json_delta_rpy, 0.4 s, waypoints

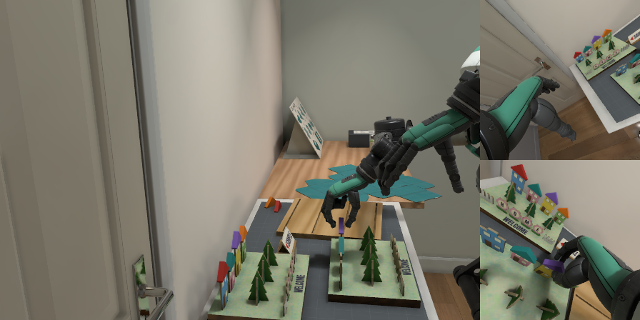R 479 38 130, 5 1 -100, 100 0 5, 23, tips 15 27 124, 24 66 125, 7 66 125, -10 41 65, -22 39 58. L 348 431 360, -1 1 -100, -100 -1 1, 96, tips 15 12 123, 21 -106 124, 4 -106 125, -13 -107 122, -28 -104 102. Base. Camera 485 1252 621, 20 -95 -25, -98 -20 -4

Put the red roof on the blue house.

{"right": {"position": {"x": 1.1, "y": -1.8, "z": 19.7}, "grip": 0.25, "thumb": {"thumb_x": 0.1, "thumb_y": 0.1, "thumb_z": 0.0}, "index": {"index_x": 0.0, "index_y": 0.4, "index_z": -0.1}, "middle": {"middle_x": 0.0, "middle_y": 0.1, "middle_z": 0.0}, "ring": {"ring_x": 0.0, "ring_y": -1.0, "ring_z": 0.9}, "little": {"little_x": 0.9, "little_y": 0.1, "little_z": 1.5}}, "base": {"forward": 0.0, "left": 0.1, "turn_left": 0.0}}
